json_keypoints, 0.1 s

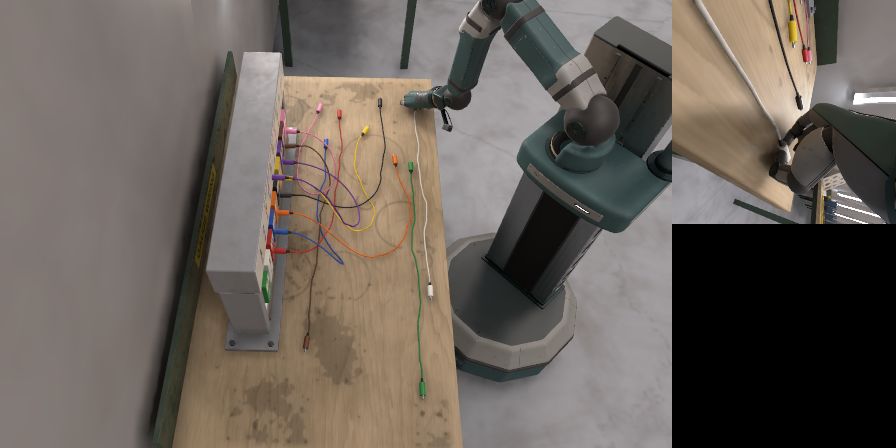R 13 -525 0, -49 -35 -80, 58 -82 1, 2, tips 18 34 105, 18 59 107, 7 43 68. Base. Camera 1082 281 1340, -36 -40 -84, -74 67 0
{"arm": {"points": [72.1, -482.6, 96.2, 7.0, -515.7, 0.4, 19.7, -533.7, 0.5], "thumb": [18.1, 34.0, 105.4], "index": [18.2, 59.0, 107.5], "middle": [6.5, 43.2, 68.4]}, "base": [0.0, 0.0, 0.000]}

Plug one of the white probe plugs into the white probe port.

{"arm": {"points": [71.7, -481.7, 104.2, 7.1, -515.4, 8.3, 18.7, -531.7, 8.4], "thumb": [18.2, 42.9, 101.1], "index": [20.3, 48.1, 102.0], "middle": [6.5, 43.2, 65.3]}}
